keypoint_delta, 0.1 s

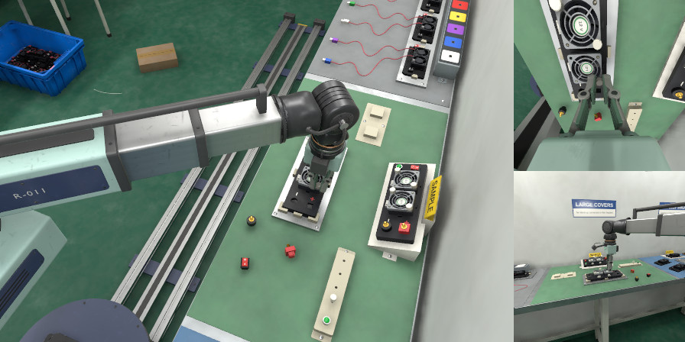R 131 738 534, 1 100 2, 93 0 -37, 10. Base. Camera 796, 0 79 61, 100 0 0

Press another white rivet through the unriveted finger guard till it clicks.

R500500500486500506514500494 B500500500
